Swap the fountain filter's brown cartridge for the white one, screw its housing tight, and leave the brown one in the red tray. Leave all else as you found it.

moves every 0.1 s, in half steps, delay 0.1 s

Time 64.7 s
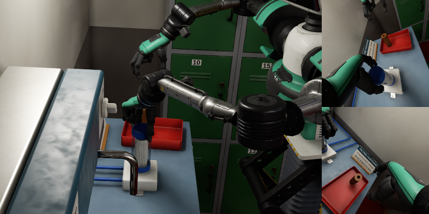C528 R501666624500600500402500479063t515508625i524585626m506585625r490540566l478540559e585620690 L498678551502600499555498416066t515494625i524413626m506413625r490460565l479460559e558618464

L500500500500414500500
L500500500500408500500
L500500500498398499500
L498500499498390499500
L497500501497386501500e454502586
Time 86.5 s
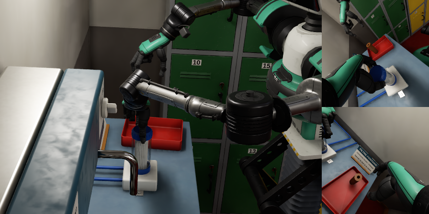C528 R501666624500600500402500479063t515508625i524585626m506585625r490540566l478540559e585620690 L497679551499600500497500400048t524485624i522421625m504423625r490457556l478458551e553620471

Lt488454482i500525494
Lt492462489i500519497m501517495
L503498499500506500500t495487499i500507500m501506499
L503498499500508500500t500501500i500499500m500499500
L503498499500510500500t500501500i500499500m500499500
L503494499t499501500i500498500m500498500
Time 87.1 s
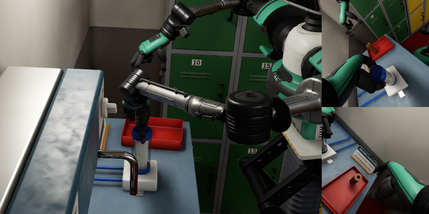C528 R500666624500600500402500479063t515508625i524585626m506585625r490540566l478540559e585620690 L497679551499600499495499400052t525487625i522419626m504422626r490457556l478458551e553620471

L502484501500496500500t499502500i500498500m500498500
L500470500501486498500t498506500i500495500m501495500r500501501l500501501
L501454496501474498500t494511499i501490500m501490499r500503503l501503503e513466481
L506446489500464500500t493513500i501485500m502486500r500502506l501503506e524458468
L520450465500452500500t494513500i501484500m501484500r500501504l501501504e547454442
